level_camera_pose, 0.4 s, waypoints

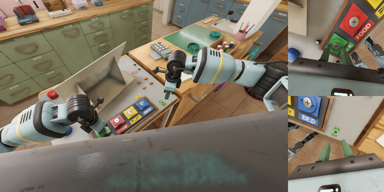R 129 479 361, 0 100 0, 27 0 96, 38. L -210 520 180, 0 100 1, 86 0 -51, 33. Base. Head -9 54. Camera 598, 0 81 59, 100 0 0
R532620340500600500527500596038 L447630295500600501586500449033 B500500500 E500500

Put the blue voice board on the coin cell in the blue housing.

L430595296501600501587500451033
